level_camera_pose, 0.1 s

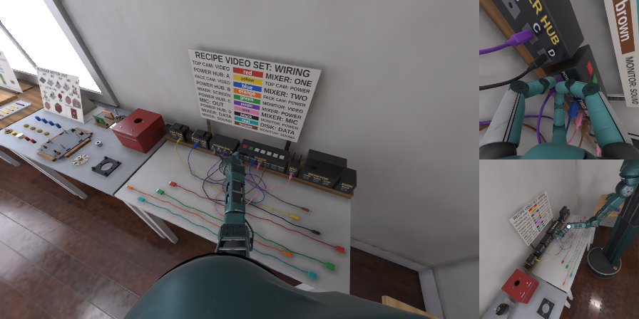R -7 716 611, 32 49 81, 90 -43 -9, 6, tips 0 -15 151, 2 1 146, -14 8 151. Base. Head -18 50. Camera 794, 0 76 65, 100 0 0
R498679403532549581590457491006t500500500i500500500m500500500 B500500500 E500500

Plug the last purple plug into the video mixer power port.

R498677401532549581590457491005t500500499m501499500
